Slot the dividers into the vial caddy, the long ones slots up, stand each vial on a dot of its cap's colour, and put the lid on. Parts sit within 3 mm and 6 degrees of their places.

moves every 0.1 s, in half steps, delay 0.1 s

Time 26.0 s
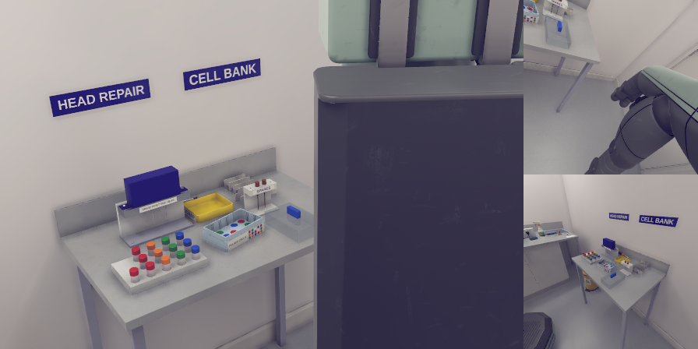C524 R589643504500600500504500600115t519487648i527625649m505626650r484626645e559652431

hold
Rm500498500
Ri497500500m500477498r500488501
Ri495500500m501448482r500451492
Ri493500499m502435455r502430465
Rm502453450r503440438
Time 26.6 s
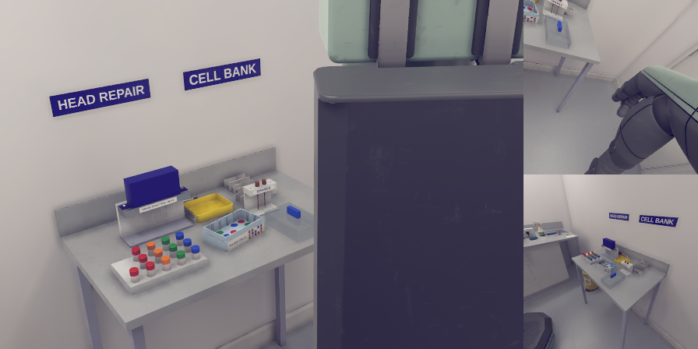C524 R589643504500600500504500600099t519487648i524624649m506586640r483593643e559652431

Rm502479464r504471444
Rm501495485r501494469
Rm501498492
Rm500500494r500500498
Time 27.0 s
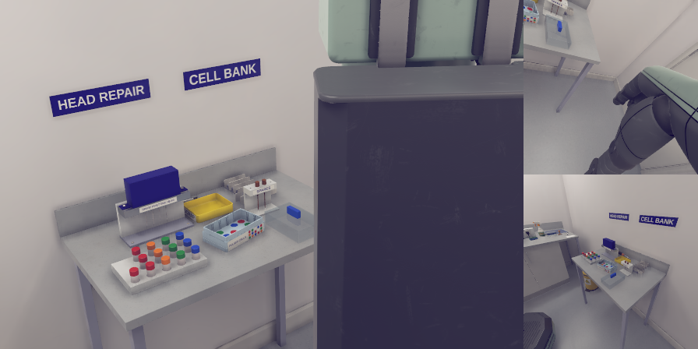C524 R589643504500600500504500600081t520487647i520621650m508552595r487548581e559652431

B502500500
B507500498
B514500497
B520500495
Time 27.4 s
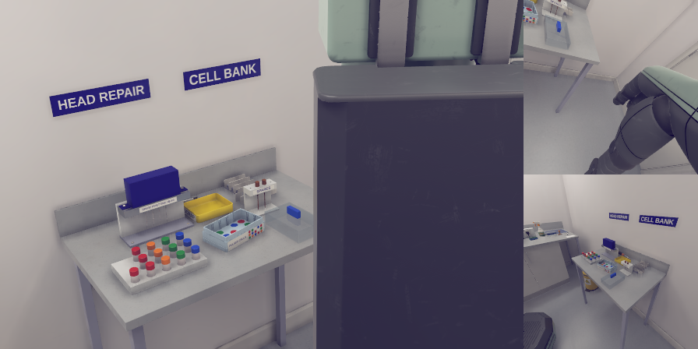C524 R590643505500600500504500600081t520487647i520621650m508553590r487548580e559652432

B527500494
B533500492
B539500491
B544499489
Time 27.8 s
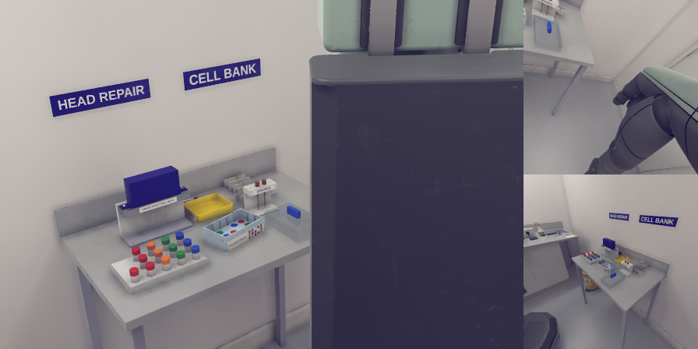C524 R593643517500600500506500600081t520487647i520621650m508553590r487548580e561652443

B549499488
B553499489
B556499489
B559499487
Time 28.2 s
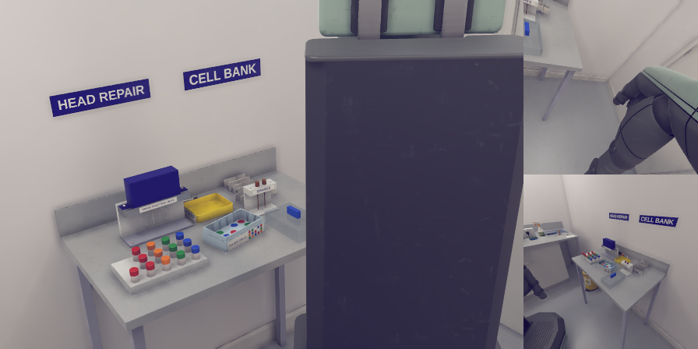C524 R599643537500600500510500599081t520487647i520621650m508553590r487548580e564652464

B561499487
B562499487
B563499487
B564499486
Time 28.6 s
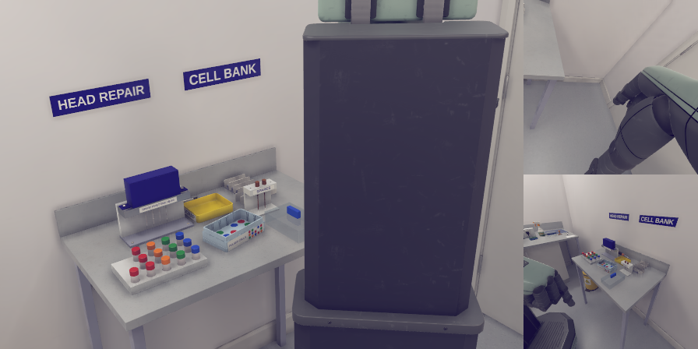C524 R607643562500600500514500599081t520487647i520621650m508553590r487548580e569652489

B563499486
B561499487
B559499487
B556499488
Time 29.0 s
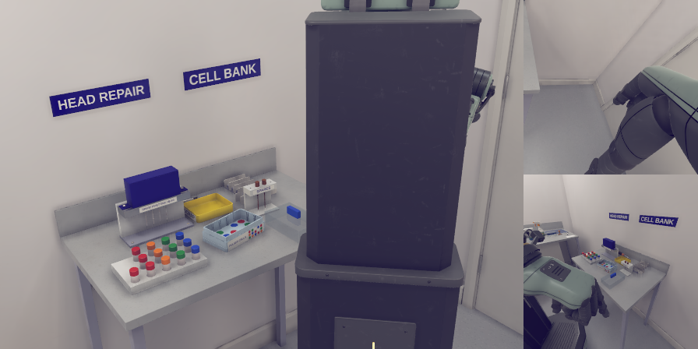C524 R617643586500600500518500598081t520487647i520621650m508553590r487548580e576652515

B552500489
B547500490
B543500489
B538500490
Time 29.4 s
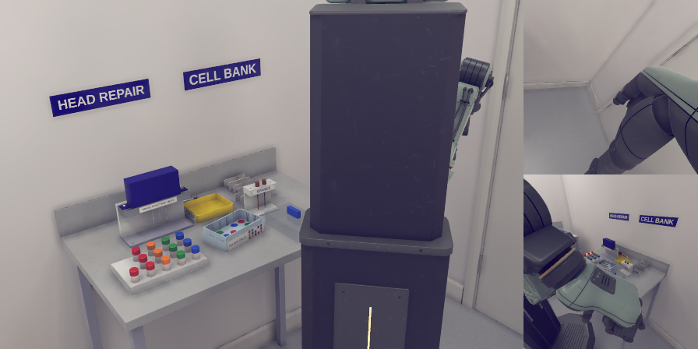C524 R625643606500600500522500598081t520487647i520621650m508553590r487548580e582652537

B532500492
B526500494
B519500495
B513500497
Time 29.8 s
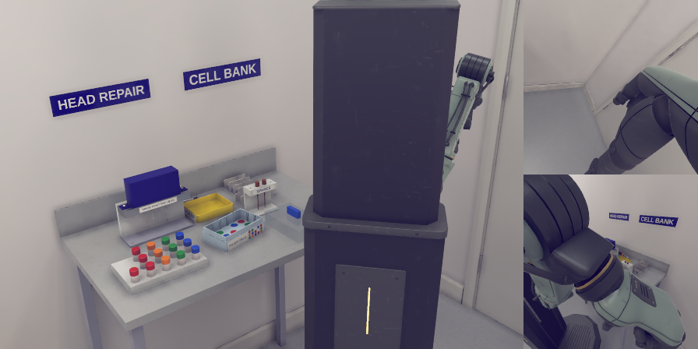C524 R630643617500600500524500597081t520487647i520621650m508553590r487548580e586652551

hold
hold
hold
hold
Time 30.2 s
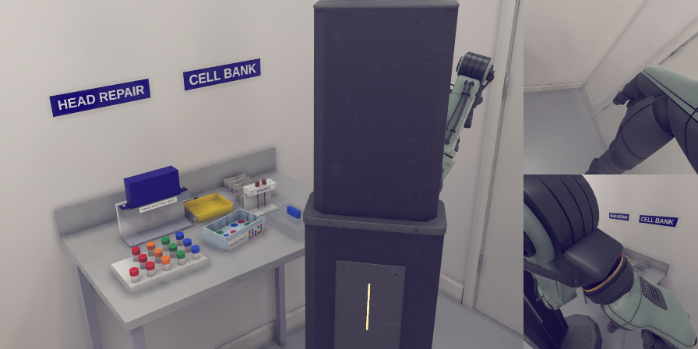C524 R631643619500600500524500597081t520487647i520621650m508553590r487548580e587652554

hold
hold
hold
hold
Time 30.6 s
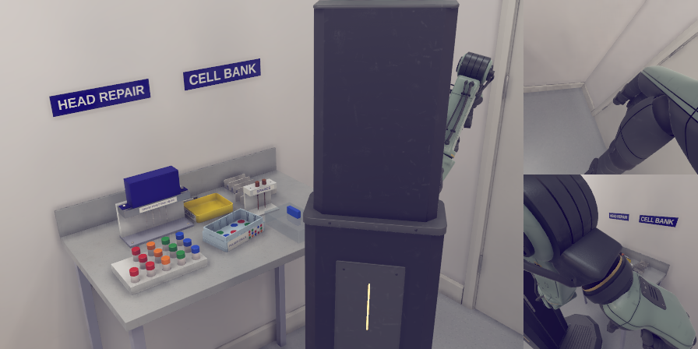C524 R631643619500600500524500597081t520487647i520621650m508553590r487548580e587652554

E504501
E524503
E555507
E587512
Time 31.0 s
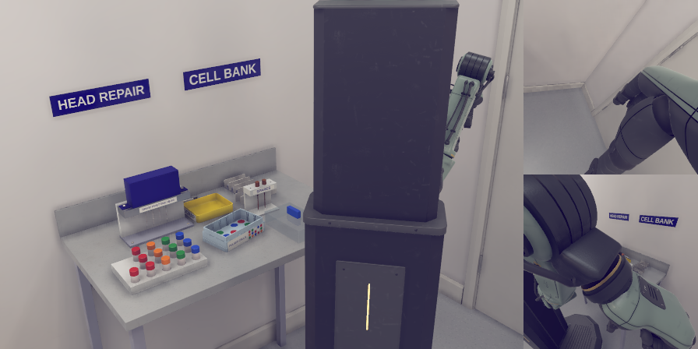C524 R631643619500600500524500597081t520487647i520621650m508553590r487548580e587652554

E609515
E613516
E598514
E566509
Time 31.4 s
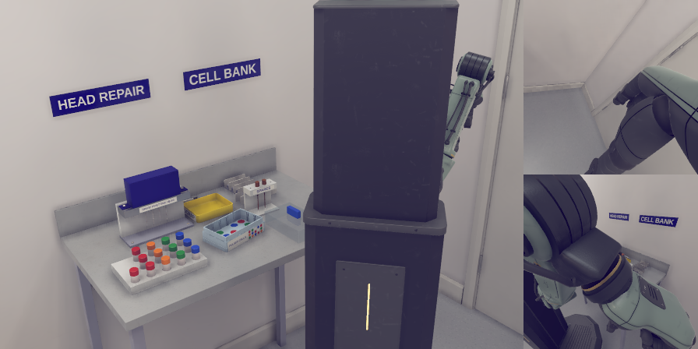C524 R631643619500600500524500597081t520487647i520621650m508553590r487548580e587652554

hold
hold
hold
hold
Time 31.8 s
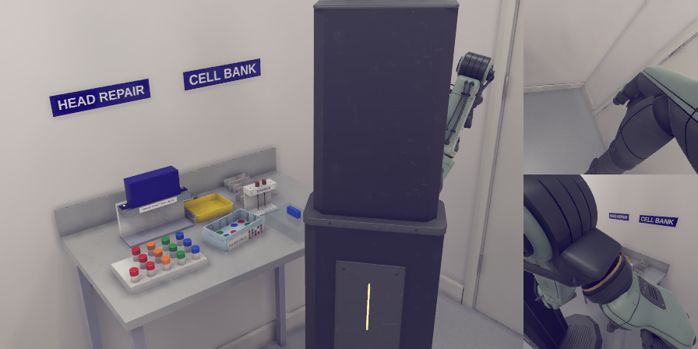C524 R631643619500600500524500597081t520487647i520621650m508553590r487548580e587652554

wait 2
R494500502t500501500i499500500
R484500509500498500500t500504501i500497500
R461500526500494503500t500507501i500494500
R436500539501490504500t500509501i500491500
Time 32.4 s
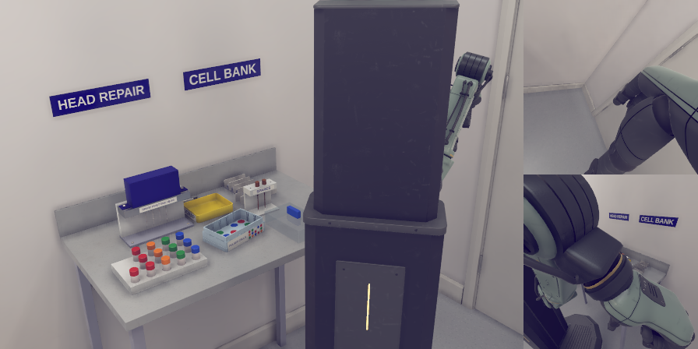C524 R630643620500600500524500597079t520489648i519620650m508553590r487548580e586652554

R412500555501486507500t500511501i500490500
R396500563501484507500t500511500i500490500
R387500566501484507500t500511500i500489500
R385500565502482509500t500510500i500489500
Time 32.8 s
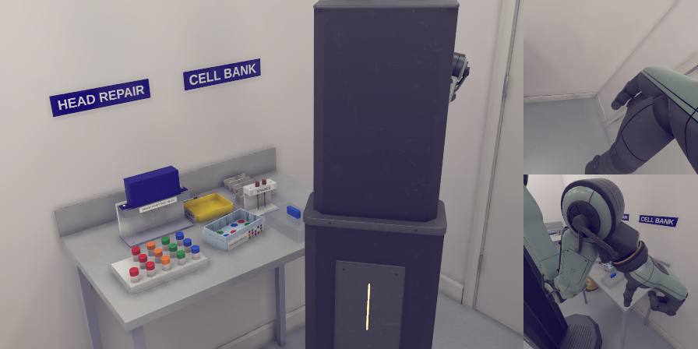C524 R611643631496600500514501599060t520501649i520607650m508553590r487548580e581653558

R385498563504482510500t500510500i500489500
R384498561504482510500t500510500i500489500
R381500558502482509500t500509500i500489500
R381500555501484510500t500509500i500489500
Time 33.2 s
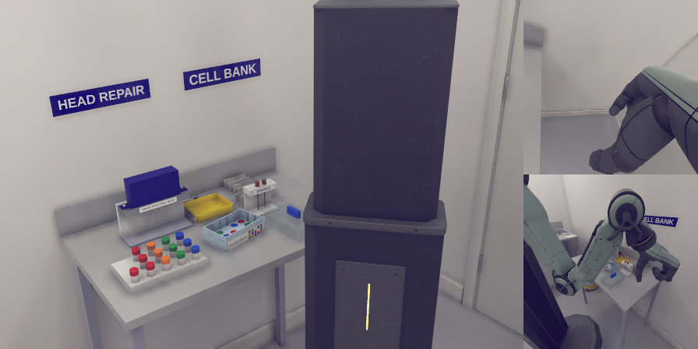C524 R585643645490600500501500600040t520514649i520593650m508553590r487548580e574652564

R381500552502484511500t500510500i501489500
R379500549504482510500t500510500i501489500
R376500546504482510500t500510500i501489500
R376500544502482509500t500511500i500494500
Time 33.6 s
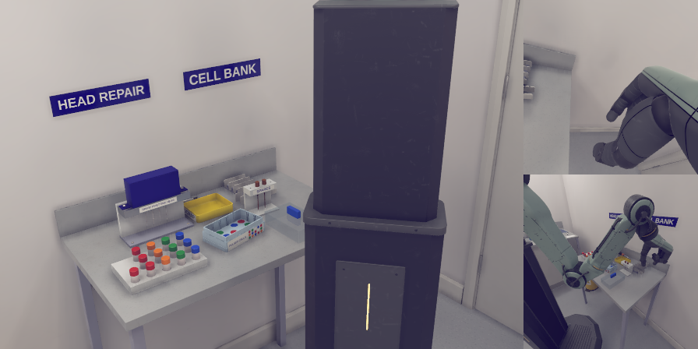C524 R559643656484599498487500599022t520525649i521580650m508552590r487548580e566650571

R377500541502484509500t500511500i501494500
R374504538504484510500t500511500
R373524536504482510500t500506498i501490498m500500499r500500499
R374546535504482510500t500501500i500498500m501500500
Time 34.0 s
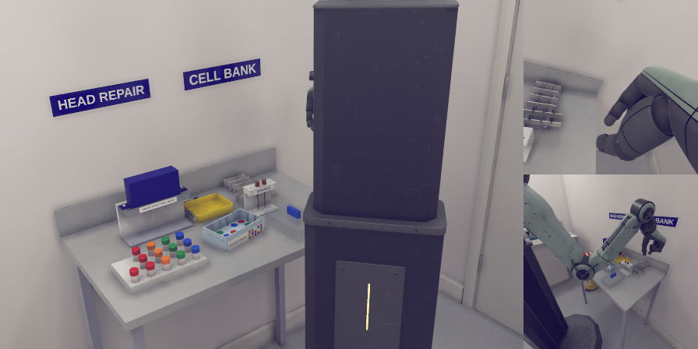C524 R531644665479598496475498597005t520538649i522572651m508552590r487548580e557648577

R381568531502484509500t500502500m500500501
R396582527502488509500t500507498i501496498m500500499r500500499
R426588519502492509500t500502500i500502500m499500500r500500501
R457590511502496506500r500500501
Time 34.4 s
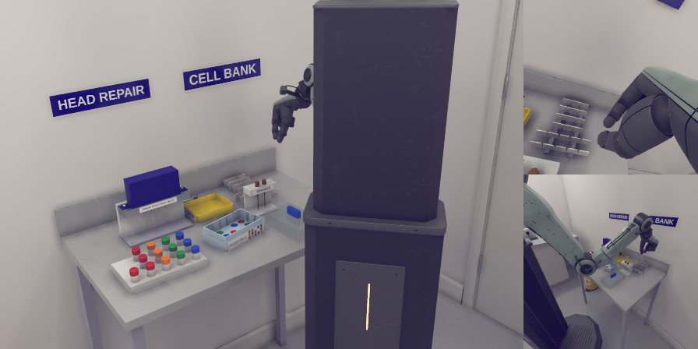C524 R504657672474596493463496593000t520542648i522568650m508552590r487548579e550648577

R483586504503498503500
R496578501
R503556500
R503530500
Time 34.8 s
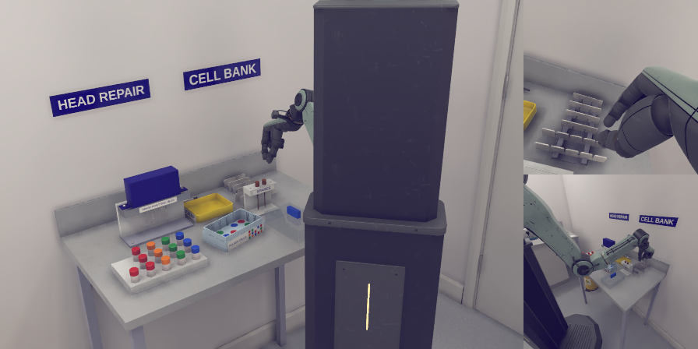C524 R498676673472596493460495592000t520542649i522570650m507553590r487548580e549650572

R501512502
hold
hold
hold
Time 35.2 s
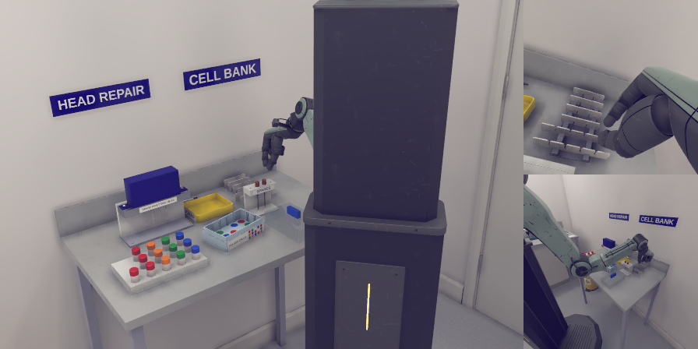C524 R498680673472596494461494592000t519542649i522570650m507553590r487548580e550650570

R498502491
R494508487
R495518488
R498526494
R499532498
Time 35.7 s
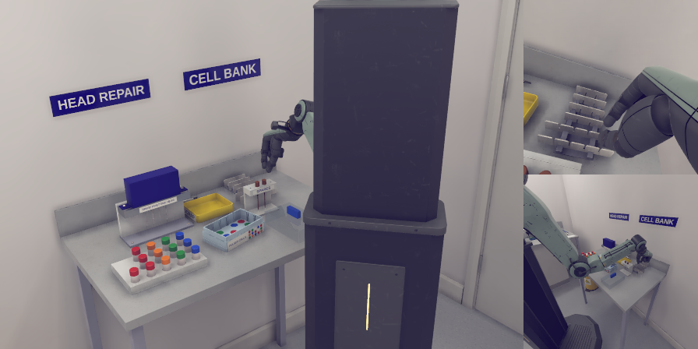C524 R497682671472596494461494592000t520542649i522570650m507553590r487548580e550651568

R500536500
R500538500
R500538500
R500536500
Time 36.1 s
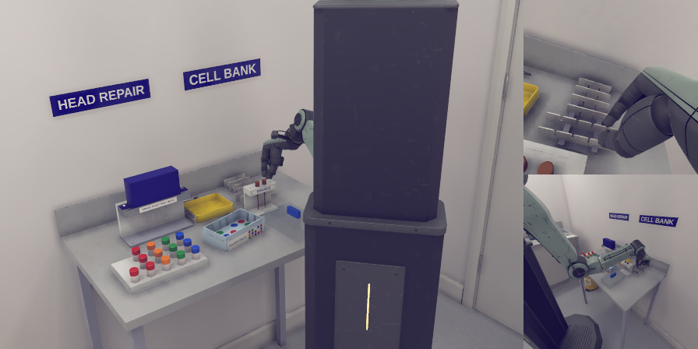C524 R497690671472596493461495592000t520542649i522570650m507553590r487548580e550652567

R502536499
R500534500
R500530500
R500520500
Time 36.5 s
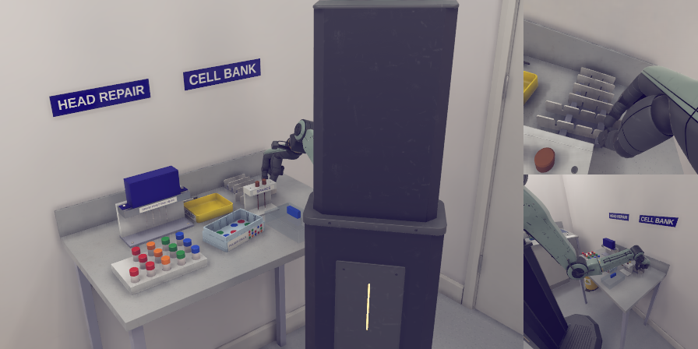C524 R497698671472596493461495592000t520542649i522570650m507553590r487548580e550652566

R500510500
R500504500
hold
hold
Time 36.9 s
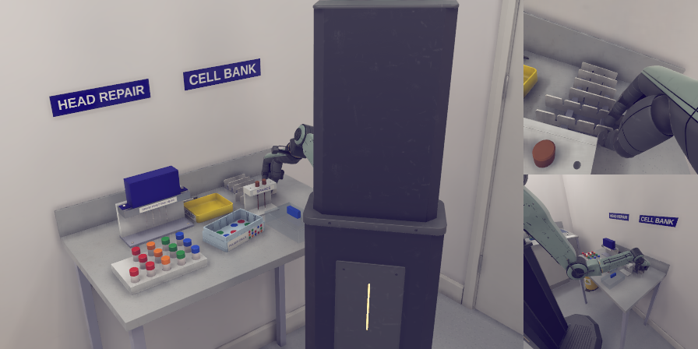C524 R497701671472596494461495592000t520542649i522570650m507553590r487548580e550652566

R501500502t500502500i500499500
R501502502t500505500i500496500
Rt500505500
Rt500505500i500495500
Rt500505500i501495500
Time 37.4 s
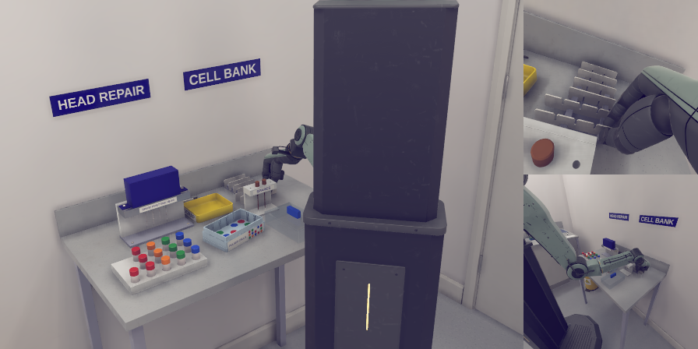C524 R497701671472596494461494592000t520546649i522567650m507552590r487548580e550652566

Rt500501499i500498499
R500494500t500506497i501494497m501500498r500500498
R500484500t501511496i502490496m501500496r500500496
R500468500t501512496i502489496
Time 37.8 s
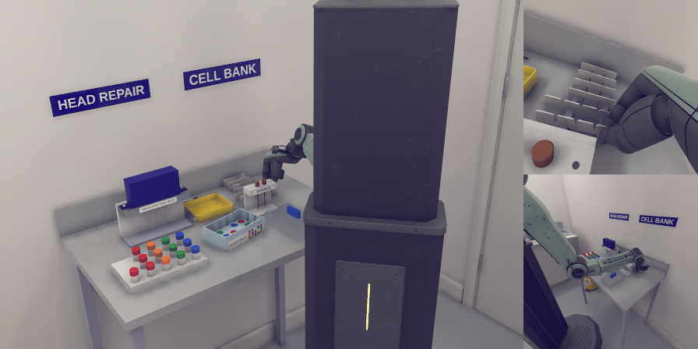C524 R497700671472596494461494592000t520548648i522565650m508553589r487548579e550652566

R500454500m500500496r500500496
R500446500m500500496r500500497
R499446498m500500496r500500497
R492456497m500500496r500500497
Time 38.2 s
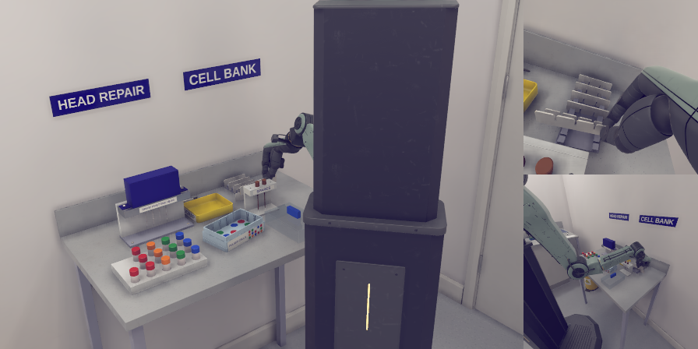C524 R497690671472596494461494592000t520549648i522565650m508553583r487548574e550652566

R481470493
R456484480502496499500m500500496r500501497
R429494466502494499500
R407500454500494497500t502511496m500500497r500501497
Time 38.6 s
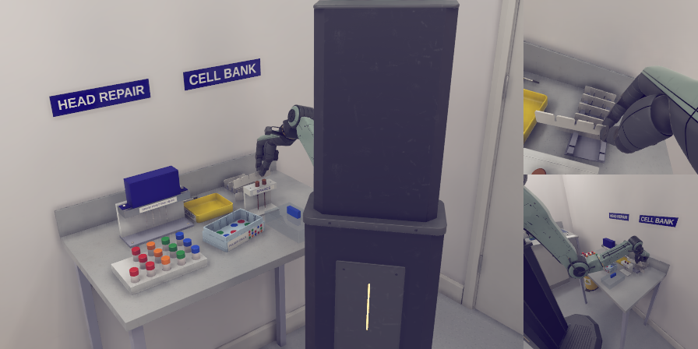C524 R490684668473596494459494591000t519549648i522565650m508553579r487549571e548652566

R398500443502492499500m500501498r500501498
R407500435502492499500
R426500429502492499500i502489496m500501499r500502499
R450498424502490499500
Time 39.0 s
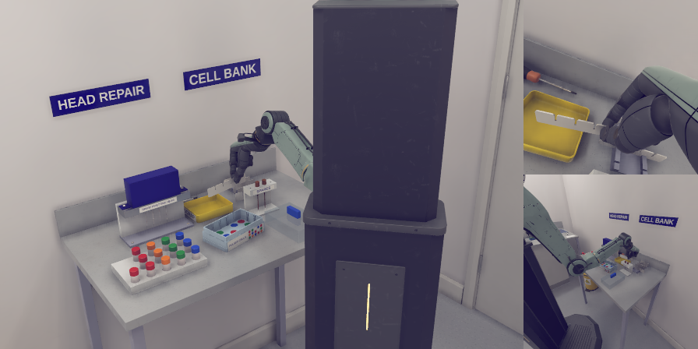C524 R469684655475597494454494589000t520549648i522565650m508554576r487550568e543653562

R472500416502490499500
R498500409502492499500
R520500404500492500500
R540500399500490500500
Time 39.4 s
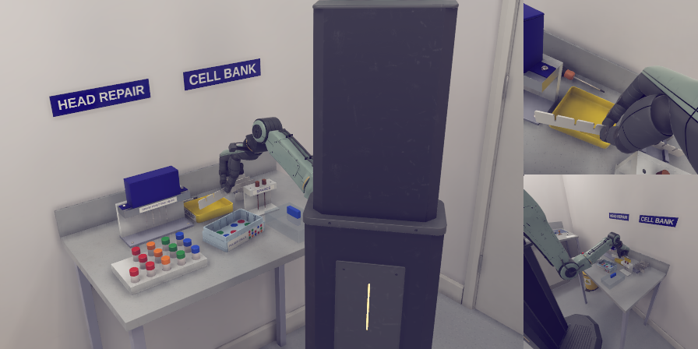C524 R465684636477597494449493585000t520549648i523565650m508554576r487552568e545656551

R554502398500490497500
R558502408500492497500
R549500426
R533500453497496500500
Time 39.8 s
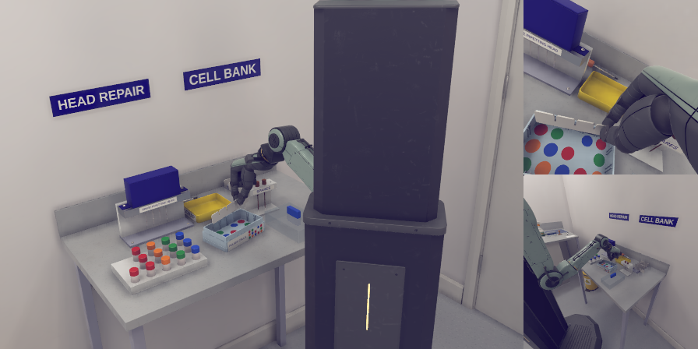C524 R477684615478597494444492582000t520549648i523565650m508554576r487552568e557659533

R517502477
R508506493
R502508499
R500506500
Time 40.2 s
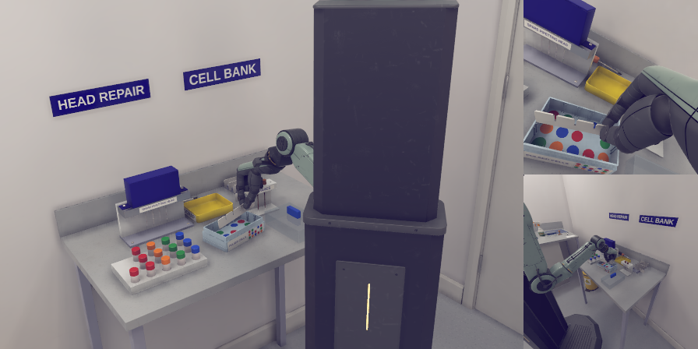C524 R480685610478597493442493581000t520549648i523565650m508554576r487552568e562659526

hold
hold
R501508502497502503500
R503516503497502505500
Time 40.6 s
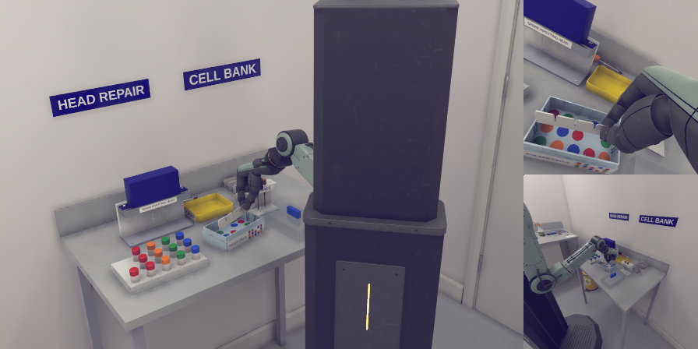C524 R480685610478597493443493582000t520549648i523565650m508554576r487552568e562659526

R501518502498502504500
R500516500
R500512500
R499510498
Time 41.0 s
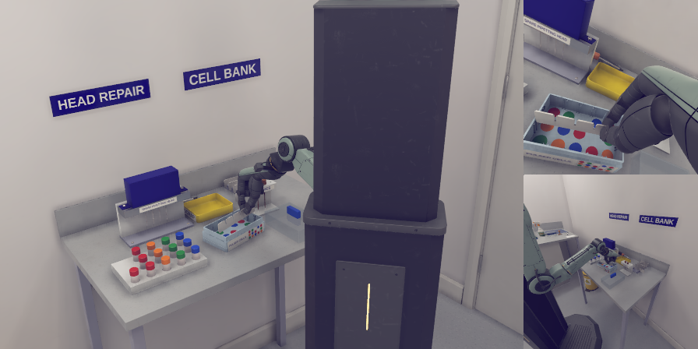C524 R480689610476597491444493582000t520549648i523565650m508554576r487552568e563659525

R497508497
R497504497498500501500
R500504500497500503500
R503510503494500505500
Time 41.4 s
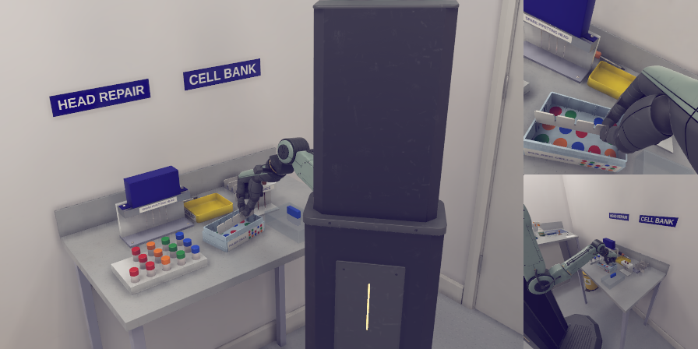C524 R480691610475596491444494582000t520549648i523565650m508554576r487552568e563659525

R503514503492500507500
R503514503495500507500
R503518503
R503520500498500501500
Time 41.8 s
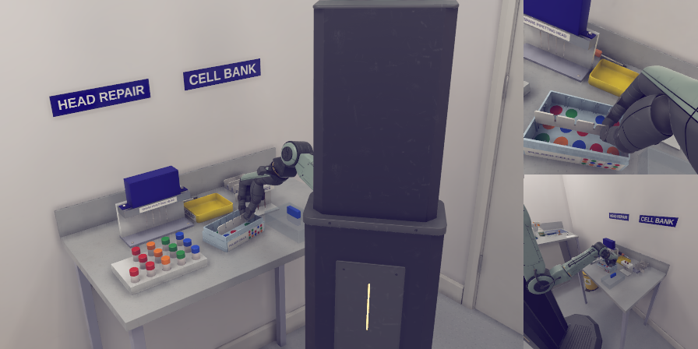C524 R480694610471595487444495583000t520549648i523565650m508554576r487552568e563659525

R500520500t503510497
R500520500
R500516500
R500512500
